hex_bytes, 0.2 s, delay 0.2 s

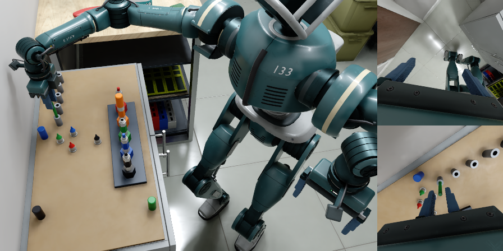R -417 816 765, 0 100 1, 8 -1 100, 25. L 315 662 326, 0 100 0, -71 0 70, 110. Base. Camera 939, 3 77 64, 100 -4 0

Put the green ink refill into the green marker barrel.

800800800800800800FFF800800800800800800000800800800
